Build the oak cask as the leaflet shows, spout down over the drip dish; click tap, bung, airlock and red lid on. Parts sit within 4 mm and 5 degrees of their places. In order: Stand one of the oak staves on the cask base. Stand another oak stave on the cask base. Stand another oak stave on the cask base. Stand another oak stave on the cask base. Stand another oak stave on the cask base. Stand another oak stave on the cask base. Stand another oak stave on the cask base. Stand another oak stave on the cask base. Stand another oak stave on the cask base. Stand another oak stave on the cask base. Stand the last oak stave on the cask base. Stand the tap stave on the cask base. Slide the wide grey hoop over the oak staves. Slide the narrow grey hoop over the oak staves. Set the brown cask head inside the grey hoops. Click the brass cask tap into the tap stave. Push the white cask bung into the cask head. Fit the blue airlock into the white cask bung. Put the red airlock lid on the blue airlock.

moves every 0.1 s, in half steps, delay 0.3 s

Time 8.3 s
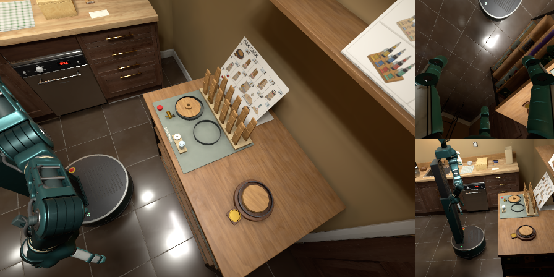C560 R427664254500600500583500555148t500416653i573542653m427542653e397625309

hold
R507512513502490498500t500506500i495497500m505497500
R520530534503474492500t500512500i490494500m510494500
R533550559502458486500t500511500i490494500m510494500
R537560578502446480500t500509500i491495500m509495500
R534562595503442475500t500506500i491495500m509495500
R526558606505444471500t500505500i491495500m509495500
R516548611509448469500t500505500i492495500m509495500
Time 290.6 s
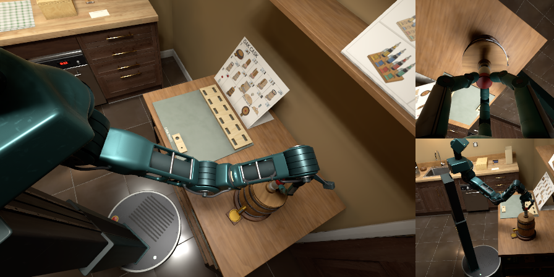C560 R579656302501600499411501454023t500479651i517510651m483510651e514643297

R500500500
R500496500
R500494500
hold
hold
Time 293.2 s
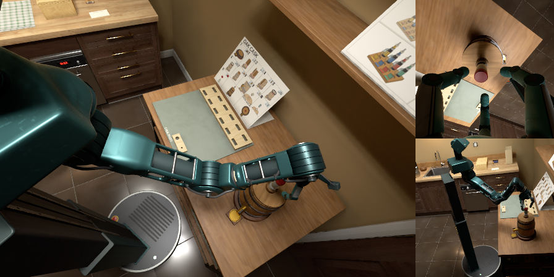C560 R578649299502600499410501456073t500455652i538522653m462522652e516640296

R452520407497516490500
R455522420497514492500
R460520432496514496500
R470516447496512498500
R478510462498508498500
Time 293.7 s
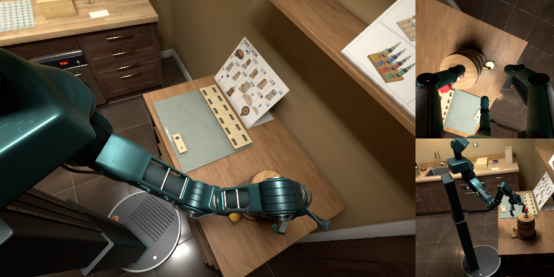C560 R567651276513599497406511469083t500450652i543525652m457525652e507649284

R488504479
hold
hold
hold
hold
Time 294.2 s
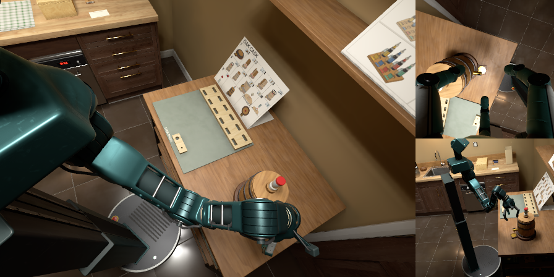C560 R560654265515599494404513475083t500450652i543525652m457525652e501654278

hold
hold
hold
hold
hold
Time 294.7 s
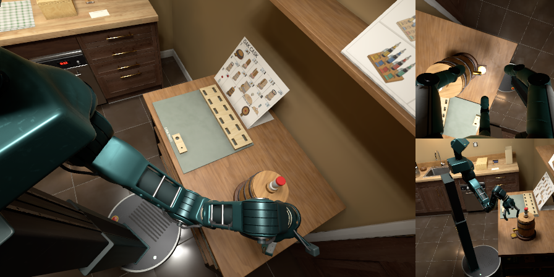C560 R561654265515599494404513475083t500450652i543525652m457525652e501654278

hold
hold
hold
hold
hold
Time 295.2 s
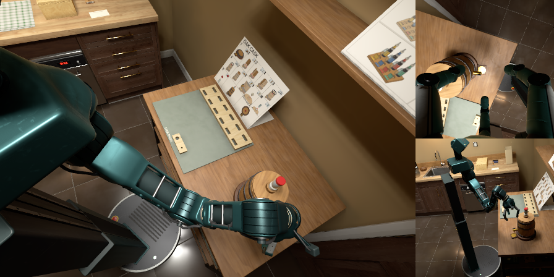C560 R561654265515599494404513475083t500450652i543525652m457525652e501654278

done
